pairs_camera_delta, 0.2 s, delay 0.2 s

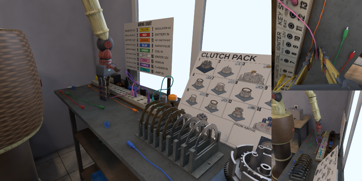R -167 29 910, -6 93 36, -51 28 -81, 20. Camera 330, -3 -95 -31

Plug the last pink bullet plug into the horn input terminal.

position x=+0 y=+2 z=+1 rotation rx=+0.1 ry=-0.1 rz=+0.0 grip=-20
